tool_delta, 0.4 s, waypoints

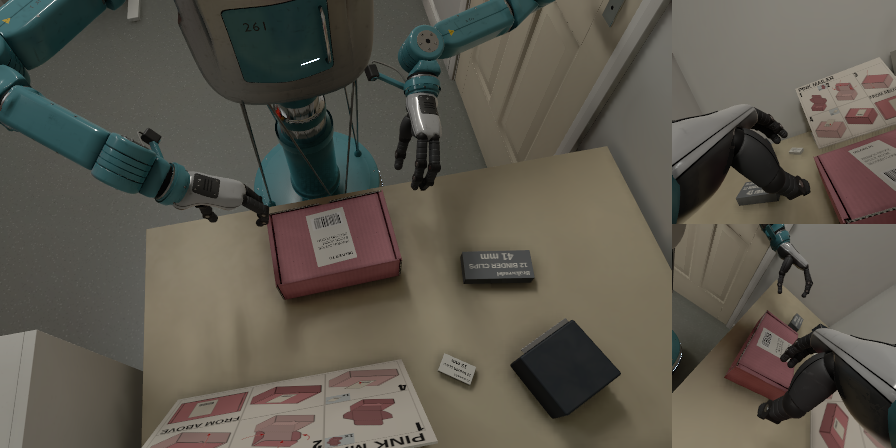R -233 731 389, 1 100 0, 100 -1 -1, 70, tips 15 4 124, 21 89 126, 4 89 125. L 74 737 468, -26 78 -57, -33 49 81, 70, tips 15 -4 125, 21 -89 125, 4 -89 126. Base. Camera 916, -7 89 45, 100 8 0

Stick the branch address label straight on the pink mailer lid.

R496487495501500500500t500500500i500500500m500500500 L500500500500500500501t500500500i500500500m500500500 B500500500
